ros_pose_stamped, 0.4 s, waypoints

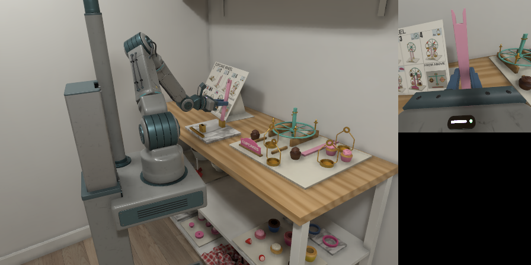R 489 431 1009, 97 14 -18, 13 -99 -7, 23. Base. Camera -108 -881 1464, 30 87 -39, 94 -35 -5
pose: {position: {x: 0.4892, y: 0.4306, z: 1.0089}, orientation: {x: -0.769, y: -0.025, z: -0.635, w: 0.069}}
gripper: {position: 0.0228}
base: {forward: 0.0000, left: 0.0000, turn_left: 0.000}

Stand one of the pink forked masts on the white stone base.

pose: {position: {x: 0.4793, y: 0.4335, z: 1.0047}, orientation: {x: -0.739, y: -0.034, z: -0.670, w: 0.060}}
gripper: {position: 0.0000}
base: {forward: 0.0002, left: 0.0000, turn_left: 0.000}
